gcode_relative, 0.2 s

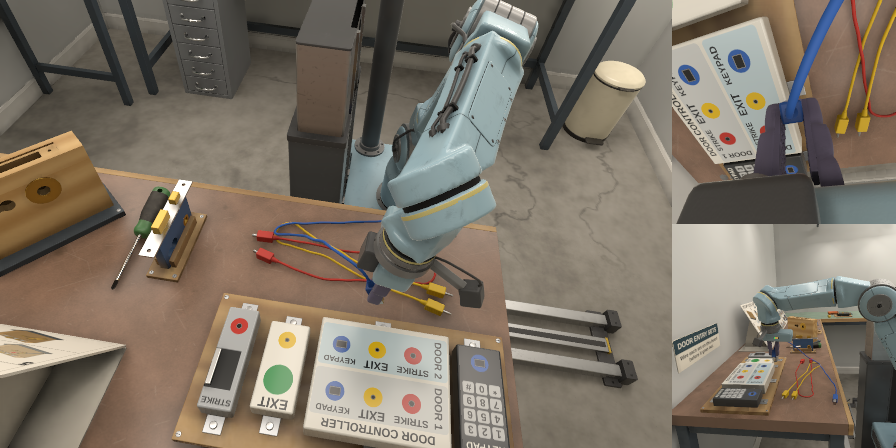R -27 -510 121, -18 -3 -98, 5 100 -4, 14. Base. Camera -69 -793 598, -4 63 -78, 99 14 6

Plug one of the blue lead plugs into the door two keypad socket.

G91 G1 X-15.0 Y-24.6 Z-0.2 A1.2 B7.5 C1.0 S0.0
